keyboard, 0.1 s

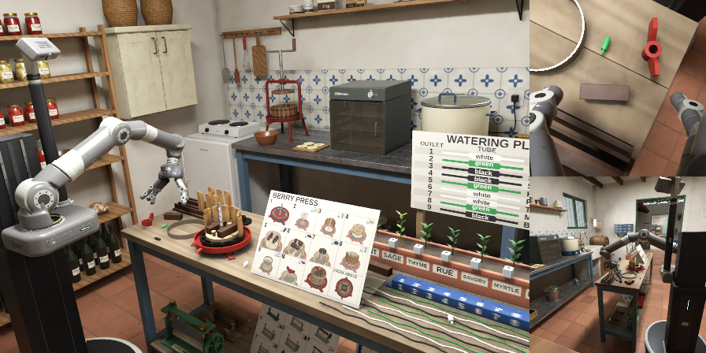R -513 711 1996, -15 87 -48, -95 0 30, 144, tips 0 -85 176, 30 121 160, 0 82 178, -30 124 157. Base. Camera 799, -2 30 95, 100 8 0

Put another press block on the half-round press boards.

> f5
